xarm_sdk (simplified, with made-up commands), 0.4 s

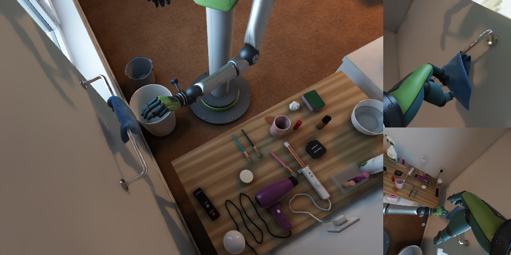R 462 0 641, 0 0 -100, 78 62 0, 96, tips 15 -12 123, 21 106 124, 4 106 125, -13 107 122, -28 104 102. L 722 -21 265, 85 -46 -26, -24 12 -96, 22, tips 15 -28 124, 24 -64 125, 6 -66 125, -10 -40 64, -22 -40 56. Camera 988 387 1112, -31 -24 -92, -41 90 -10
right.set_servo_cartesian([461.9, -0.1, 640.9, 180.0, -0.1, 128.6])
right.set_gripper_position(850)
right.move_thumb(14.9, -12.0, 123.1)
right.move_index(21.1, 105.6, 124.2)
right.move_middle(3.9, 106.3, 125.3)
right.move_ring(-12.6, 106.7, 121.6)
right.move_little(-28.2, 104.3, 102.2)
left.set_servo_cartesian([721.6, -20.7, 265.2, -105.3, -0.4, -118.2])
left.set_gripper_position(194)
left.move_thumb(15.3, -28.2, 124.1)
left.move_index(23.8, -63.9, 125.5)
left.move_middle(6.0, -66.2, 125.2)
left.move_ring(-9.9, -40.2, 64.0)
left.move_little(-21.8, -39.9, 56.5)

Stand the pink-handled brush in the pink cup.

left.set_servo_cartesian([718.3, -17.6, 265.2, -105.3, -0.4, -118.2])
left.set_gripper_position(304)
left.move_thumb(15.3, -20.3, 124.4)
left.move_index(23.7, -73.9, 125.3)
left.move_middle(6.1, -73.1, 125.6)
left.move_ring(-9.9, -40.5, 66.1)
left.move_little(-21.8, -39.9, 58.9)
